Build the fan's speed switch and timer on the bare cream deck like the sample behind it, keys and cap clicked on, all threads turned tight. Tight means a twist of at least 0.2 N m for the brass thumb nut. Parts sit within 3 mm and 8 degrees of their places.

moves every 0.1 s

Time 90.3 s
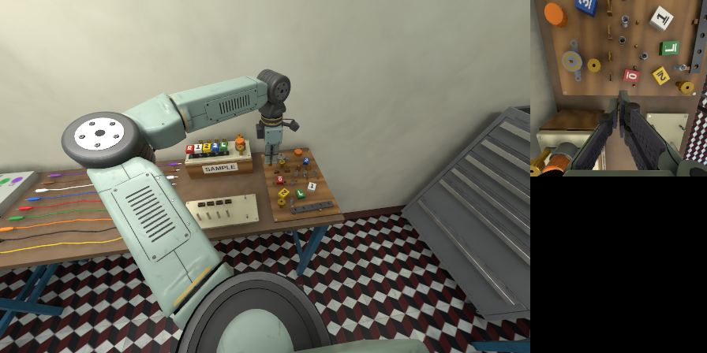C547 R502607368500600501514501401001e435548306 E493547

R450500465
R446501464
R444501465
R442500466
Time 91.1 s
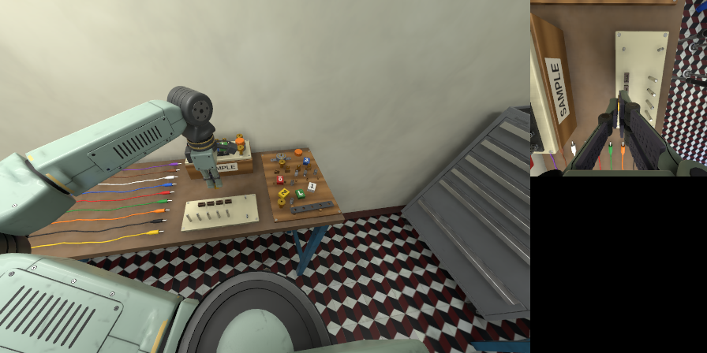C547 R456607340500600501514501401001e411553262 E493547

R462507482
R475515489e496508480
R488522495e497508491
R496523498
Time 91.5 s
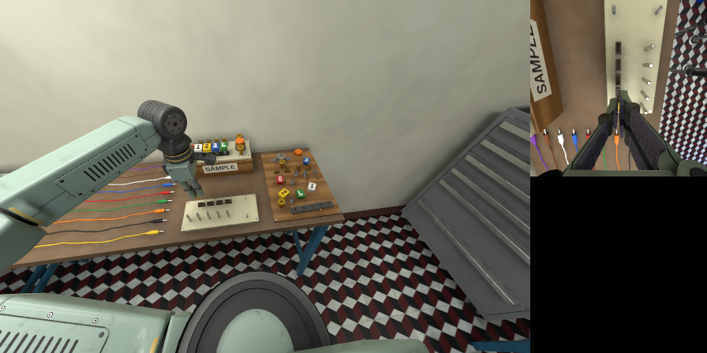C547 R445612335500600500514500401001e409557252 E493547

R499517500
R500509500
R500503500
hold
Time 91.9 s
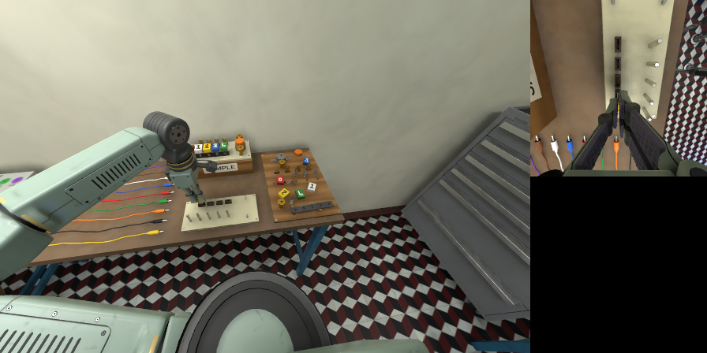C547 R444617335500600500514500401001e408559252 E493547

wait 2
R500501501
R500503502
R500506501
R500509500
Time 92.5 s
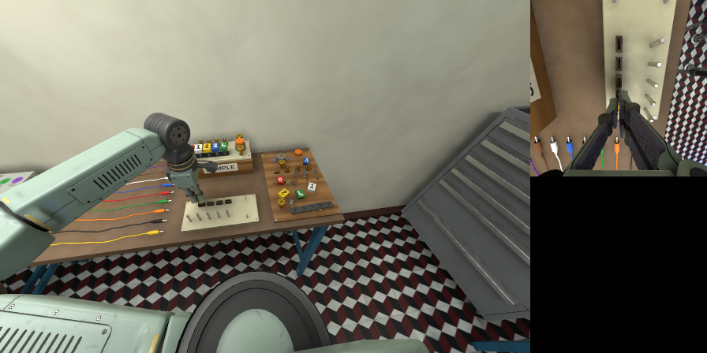C547 R444618335500600500514500401001e408560252 E493547

R500509500
R500507500
hold
R500501500
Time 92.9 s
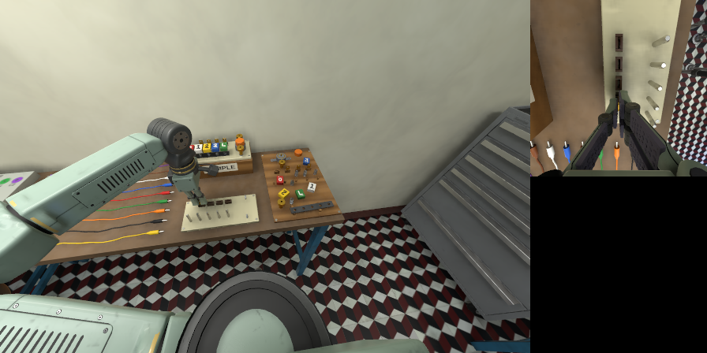C547 R445621335500600500514500401001e408561253 E493547

hold
hold
R499501500500501500510
R499501500500501500508
hold
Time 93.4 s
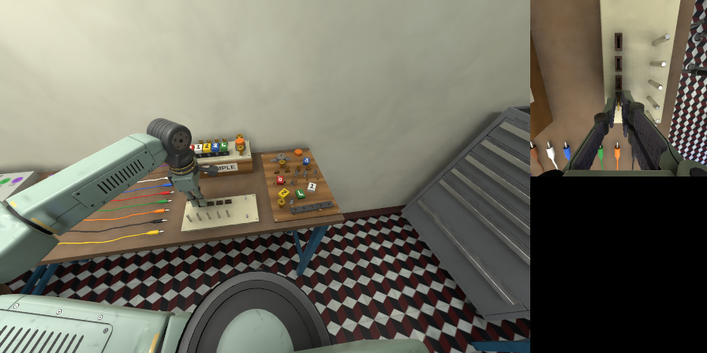C547 R444621335500600500514500401013e408561252 E493547

hold
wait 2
R501493500
R501486500
R504479502
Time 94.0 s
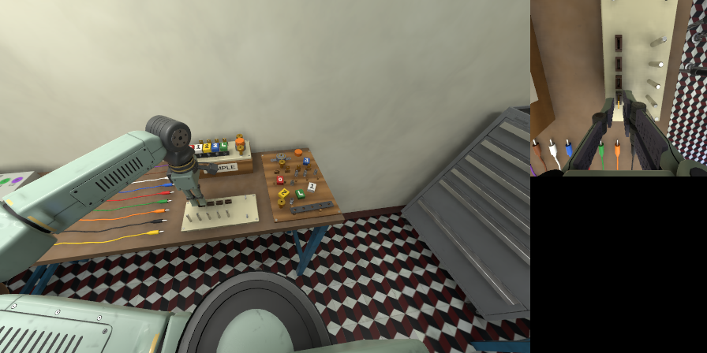C547 R445619335500600500514500401014e408560252 E493547

R509477505
R519484511
R530492517
R544499524
